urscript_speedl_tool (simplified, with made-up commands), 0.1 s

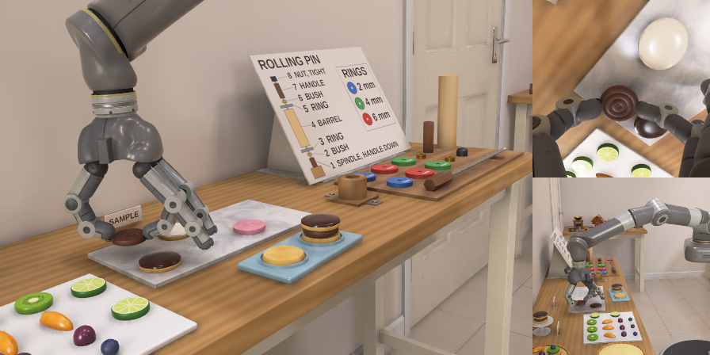R -207 259 734, 0 100 0, 100 0 -6, 40, tips 0 -36 158, 30 107 170, 0 28 160, -30 111 168. Camera 292, -1 24 97, 100 6 0

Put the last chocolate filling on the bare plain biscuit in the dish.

speedl(in_tool([-0.021, 0.105, -0.149, 0.00, 0.00, 0.00]), a=5)
rq_move(213)
set_thumb([0.000, 0.000, 0.000])
set_index([0.000, 0.000, 0.000])
set_middle([0.000, 0.000, 0.000])
set_ring([0.000, 0.000, 0.000])
